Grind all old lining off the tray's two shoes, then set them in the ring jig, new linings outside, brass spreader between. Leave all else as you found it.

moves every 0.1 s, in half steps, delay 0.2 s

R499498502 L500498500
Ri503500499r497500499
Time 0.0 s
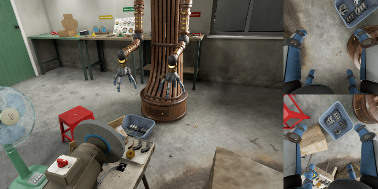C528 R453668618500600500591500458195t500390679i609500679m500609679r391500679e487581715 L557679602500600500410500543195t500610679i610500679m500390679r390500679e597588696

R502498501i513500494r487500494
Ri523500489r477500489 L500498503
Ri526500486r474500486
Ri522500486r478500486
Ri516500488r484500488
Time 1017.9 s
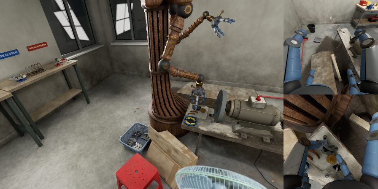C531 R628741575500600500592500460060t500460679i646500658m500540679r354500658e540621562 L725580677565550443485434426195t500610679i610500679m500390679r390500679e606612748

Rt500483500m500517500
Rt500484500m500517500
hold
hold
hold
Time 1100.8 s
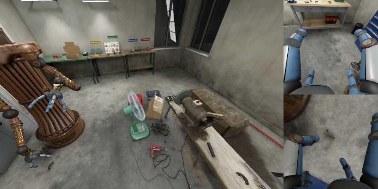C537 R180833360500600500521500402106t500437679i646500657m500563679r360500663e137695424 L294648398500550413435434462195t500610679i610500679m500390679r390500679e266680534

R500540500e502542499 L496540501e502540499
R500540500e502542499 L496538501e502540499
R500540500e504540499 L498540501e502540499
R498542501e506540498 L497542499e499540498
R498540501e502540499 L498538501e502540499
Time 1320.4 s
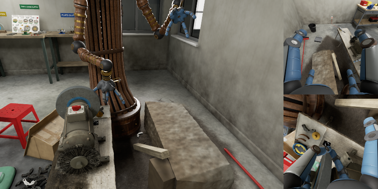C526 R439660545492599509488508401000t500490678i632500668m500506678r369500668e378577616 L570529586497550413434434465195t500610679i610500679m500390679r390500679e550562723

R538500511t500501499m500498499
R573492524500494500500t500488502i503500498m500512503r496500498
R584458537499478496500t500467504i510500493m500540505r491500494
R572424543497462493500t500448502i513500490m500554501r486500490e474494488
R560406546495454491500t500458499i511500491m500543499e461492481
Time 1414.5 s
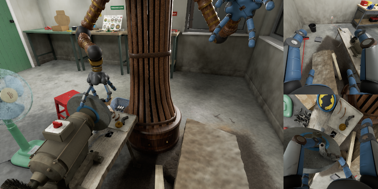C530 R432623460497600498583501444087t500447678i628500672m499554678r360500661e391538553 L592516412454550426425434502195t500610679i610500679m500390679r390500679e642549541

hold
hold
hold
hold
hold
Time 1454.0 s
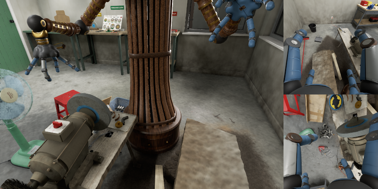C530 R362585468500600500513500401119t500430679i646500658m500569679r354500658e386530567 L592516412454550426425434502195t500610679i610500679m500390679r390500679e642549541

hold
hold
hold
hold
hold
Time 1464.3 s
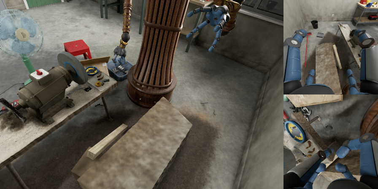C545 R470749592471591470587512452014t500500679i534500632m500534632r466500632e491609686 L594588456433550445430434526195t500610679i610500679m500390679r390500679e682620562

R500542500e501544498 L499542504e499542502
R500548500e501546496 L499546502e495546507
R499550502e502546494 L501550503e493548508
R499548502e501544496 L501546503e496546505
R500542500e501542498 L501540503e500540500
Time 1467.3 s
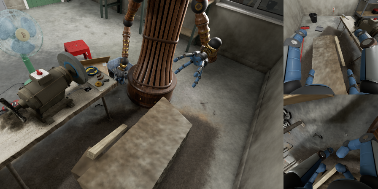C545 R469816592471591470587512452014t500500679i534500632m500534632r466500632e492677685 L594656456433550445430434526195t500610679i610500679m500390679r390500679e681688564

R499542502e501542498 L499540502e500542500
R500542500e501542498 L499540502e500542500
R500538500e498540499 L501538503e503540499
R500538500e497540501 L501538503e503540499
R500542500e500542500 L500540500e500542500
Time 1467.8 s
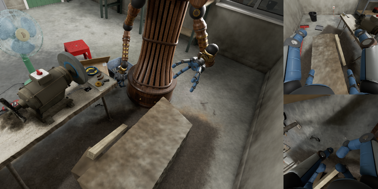C545 R469828592471591470587512452014t500500679i534500632m500534632r466500632e492688685 L594667456433550445430434526195t500610679i610500679m500390679r390500679e681699564

R500542500e501542498 L500540500e500542500
R500536500e499540502 L499536502e503538497
R500528500e498536506 L499528502e507534492
R501524503e498530506 L499522502e507528492
R499518502e499520502 L499516502e503518497
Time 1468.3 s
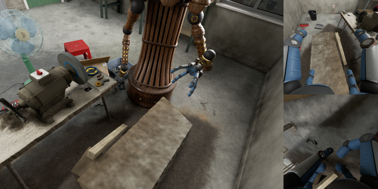C545 R469838592471591470587512452014t500500679i534500632m500534632r466500632e491699686 L594677456433550445430434526195t500610679i610500679m500390679r390500679e682709563

R500510500e500510500 L499508502e500510500
Re499504497
hold
hold
hold
R469518480503484510500
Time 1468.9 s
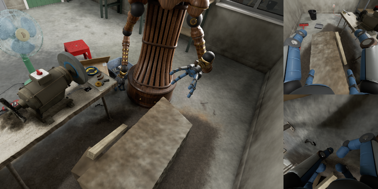C545 R470840592471591470587512452014t500500679i534500632m500534632r466500632e491701686 L594680456433550445430434526195t500610679i610500679m500390679r390500679e682712562

R441534459504470517500
R432542449504464518500 L499500502
R431540451506464519500
R431538451505464521500
R432536449506466519500
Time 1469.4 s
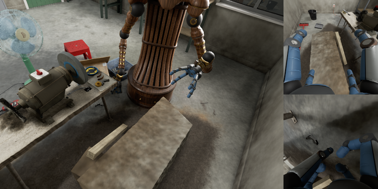C545 R455848583467588465593525475014t500500679i534500632m500534632r466500632e481707674 L594680456433550445430434526195t500610679i610500679m500390679r390500679e682712562

R437530451504474517500
R444522449504484512500
R449514449502492507500
R453508448
R457506448
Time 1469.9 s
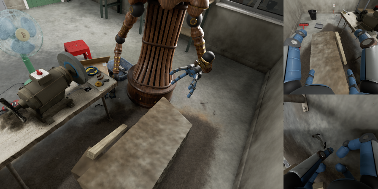C545 R437856567464585461592538497014t500500679i534500632m500534632r466500632e473713658 L594680456433550445430434526195t500610679i610500679m500390679r390500679e682712562

R457506448
R457508448
R458510452
R473516469
R490524488
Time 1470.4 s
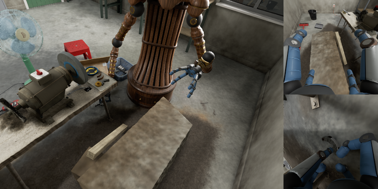C545 R427859554464585461593538497014t500500679i534500632m500534632r466500632e466716643 L594680456433550445430434526195t500610679i610500679m500390679r390500679e682712562

R497528497
R500526500
R501516503500500500500
hold
hold
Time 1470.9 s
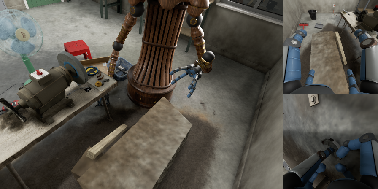C545 R425865553464585461593538496014t500500679i534500632m500534632r466500632e470720636 L594680456433550445430434526195t500610679i610500679m500390679r390500679e682712562

hold
hold
hold
R501498498
hold
R503498499
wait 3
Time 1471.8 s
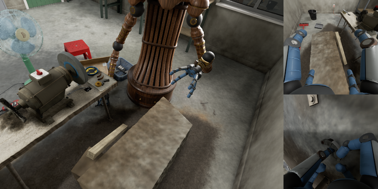C545 R426865553464585461593538496014t500500679i534500632m500534632r466500632e470720636 L594680456433550445430434526195t500610679i610500679m500390679r390500679e682712562

R498500512
R497500526
R498498533
R502498535
R512500536
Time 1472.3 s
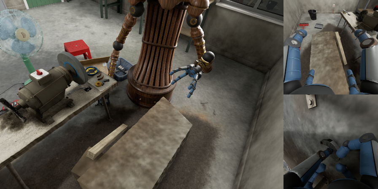C545 R425865557464585461592538497014t500500679i534500632m500534632r466500632e471719639 L594680456433550445430434526195t500610679i610500679m500390679r390500679e682712562

R520500537
R525498535t500501499
R528498534
R530500535
R530500535
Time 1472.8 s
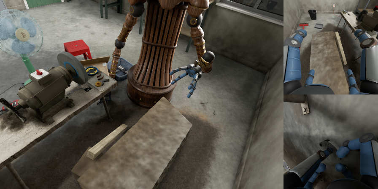C545 R431865567464585461592538496014t500500679i534500632m500534632r466500632e475718648 L594680456433550445430434526195t500610679i610500679m500390679r390500679e682712562

R528500534
R526500533
R516500521
R506500507
Rt500501500
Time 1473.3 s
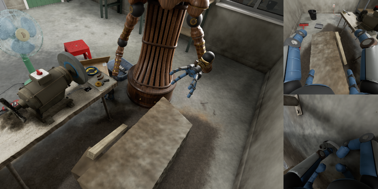C545 R438865575464585461592538496014t500500679i534500632m500534632r466500632e481717655 L594680456433550445430434526195t500610679i610500679m500390679r390500679e682712562

hold
hold
R512498509500512489500
R525498518503522480500t500499500
R532498523505524476500
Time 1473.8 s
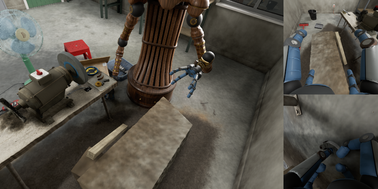C545 R439865575465586462593535493014t500500679i534500632m500534632r466500632e480717656 L594680456433550445430434526195t500610679i610500679m500390679r390500679e682712562

R533498521505524476500
R535498521506524479500
R538498518507522481500
R539498517506520483500t500501500
R540500513506518485500
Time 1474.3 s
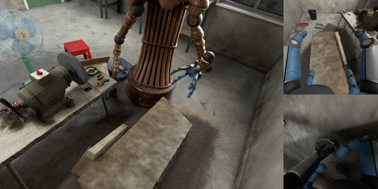C545 R449865582476593473595517472014t500500679i534500632m500534632r466500632e471713658 L594680456433550445430434526195t500610679i610500679m500390679r390500679e682712562

R540500513507518486500
R540498513507518486500
R540498513507518486500
R542498513507518488500
R542500513507518488500
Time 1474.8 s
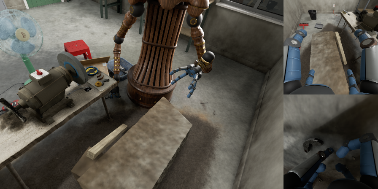C545 R460865586484597483590507457013t500500679i534500632m500534632r466500632e470712659 L594680456433550445430434526195t500610679i610500679m500390679r390500679e682712562

R536498511507518488500
R521490506505514491500
R504482500505512493500
R493464495507520492500
R492446493509530488500
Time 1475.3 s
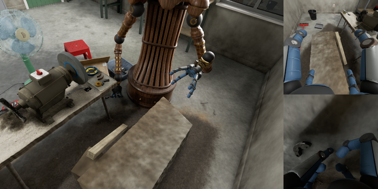C545 R468863588491599490583502444013t500500679i534500632m500534632r466500632e471712660 L594680456433550445430434526195t500610679i610500679m500390679r390500679e682712562

R492438493512536485500
R492442493511534487500
R495464496507522492500
R498488499
hold
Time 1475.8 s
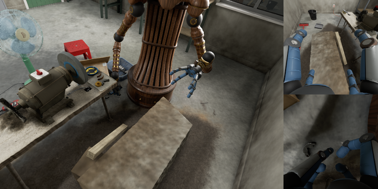C545 R466849587500600500565500424013t500501679i534500632m500534632r466500632e470709664 L594680456433550445430434526195t500610679i610500679m500390679r390500679e682712562

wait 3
R498498499
R497498497 B499502500
R493500495 B497503500
R490500492 B495505500
R486498491 B494506499
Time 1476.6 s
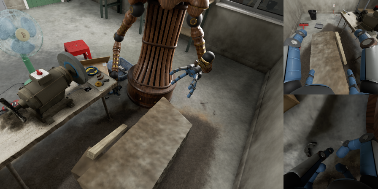C545 R466849586500600500564500423013t500501679i534500632m500534632r466500632e470709664 L594680456433550445429434526195t500610679i610500679m500390679r390500679e683712563

R483498489 B493507499
R480500486 B491508499
R478502483 B488510498
R478504483 B486511496
R475504482 B485510495
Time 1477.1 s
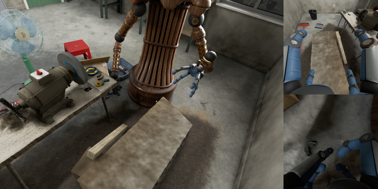C545 R466848585500600500565500424013t500501679i534500632m500534632r466500632e473710662 L600680458433550444430434525195t500610679i610500679m500390679r390500679e688712565

R473506479 B484510494
R473510479 B483509492
R473508481500498500500t500499500 B482510488
R475504480 B482510487
R477506481 B483512487
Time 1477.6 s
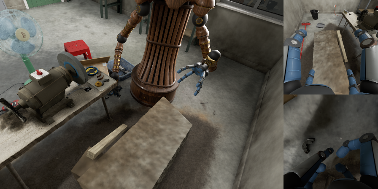C545 R466848582500600500566500425014t500500679i534500632m500534632r466500632e477712660 L609679463434549444429434525195t500610679i610500679m500390679r390500679e695712569

R477502481 B488509492
R478502485 B494506496
R481498489 B498505499
R485498488 B499506501
R486498491 B499507501
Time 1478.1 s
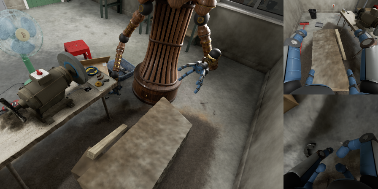C545 R466849588500600499564499423014t500500679i534500632m500534632r466500632e483712666 L610680469433550445430434527195t500610679i610500679m500390679r390500679e700712574

R491498495 B499507502
R495498496
B500504502
hold
hold
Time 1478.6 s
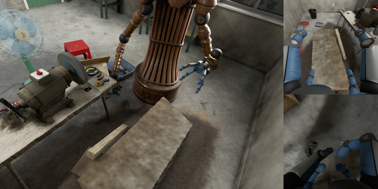C545 R466849586500600500564500423014t500500679i534500632m500534632r466500632e484713665 L613680470433550445430434526195t500610679i610500679m500390679r390500679e702712575

hold
hold
Rt500496502i502500504m500501504r499500504
Rt500472510i517500527m500510523r483500527
Rt500433512i559500543m500537544r444500544
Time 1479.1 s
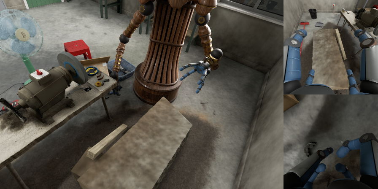C545 R466849586500600500564500423015t500499679i534500633m500534633r465500633e485713665 L613680469433550445430434526195t500610679i610500679m500390679r390500679e703712575

Rt500408502i592500530m500565542r404500527
Rt500423492i589500504m500564524r408500501
Ri559500484
Rt500480492i526500484m500518498r476500486
Ri510500491r490500493
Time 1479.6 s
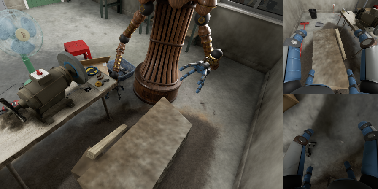C545 R466849586500600500564500423185t500399683i636500666m500604680r364500664e485713665 L613680469433550445430434526195t500610679i610500679m500390679r390500679e703712575

Rt500495498
Ri503500497
Ri503500497
R500500500500506500500t500508500i505500495m500495500
R496500499500520500500t500513500m500490500
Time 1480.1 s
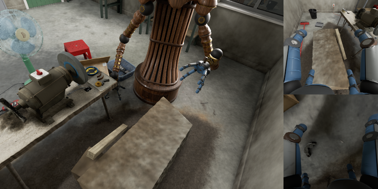C545 R466849586500600500564500423195t500390679i640500663m500609679r354500657e485713665 L613680470433550445430434526195t500610679i610500679m500390679r390500679e703712575

R494500500500530500500t500512500m500489500
R496500500500532500500t500509500m500489500
R496500500500532500500t500506500m500489500
R494500500500532500500m500489500
R494500498500532500500t500505500m500489500
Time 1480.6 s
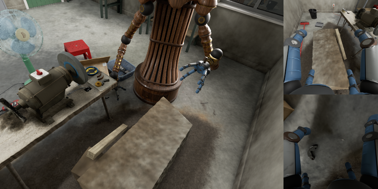C545 R465849586500600500543499410168t500406679i640500663m500594679r354500657e491715665 L613680470433550445430434526195t500610679i610500679m500390679r390500679e703712575

R494500500500532500500t500506500m500489500
R496502500499532502500t500508500m500489500
R496502500499532502500t500508500m500489500
R496500499500532500500t500508500m500489500
R494500500500532500500t500508500m500489500
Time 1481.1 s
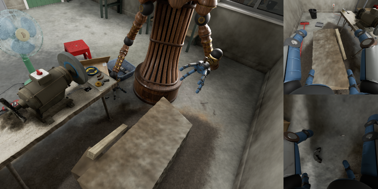C545 R463850586500600499513499401142t500416679i640500663m500577679r354500657e498719663 L613680470433550445430434526195t500610679i610500679m500390679r390500679e703712575

R492500499500532500500t500508500m500488500
R494500498500532500500t500508500m500488500
R496500500502532501500t500508500m500488500
R496500500502532501500t500509500m500487500
R494500500500532500500t500511500m500487500
